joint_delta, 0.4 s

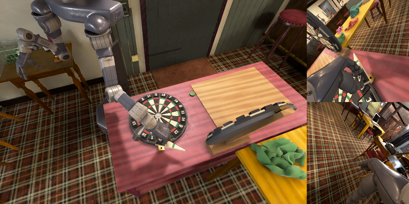R joints 91 22 -69 141 32 -107 5, 335 -266 184, 0 0 -100, 100 0 0, 96, tips 15 -12 123, 21 106 124, 4 106 125, -13 107 122, -28 104 102. L joints 45 40 21 75 -34 -81 31, 306 697 101, 0 0 -100, 18 -98 0, 20, tips 15 -26 124, 25 -61 126, 6 -62 125, -10 -43 56, -22 -41 51. Torso joints 600. Base. Camera 579 832 887, -49 -31 -82, -50 87 -3

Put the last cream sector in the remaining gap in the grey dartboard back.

R501500500500500500500500 L444565489388379438741485t503476492i497514495m500509496r500500500l501501501 B500500500
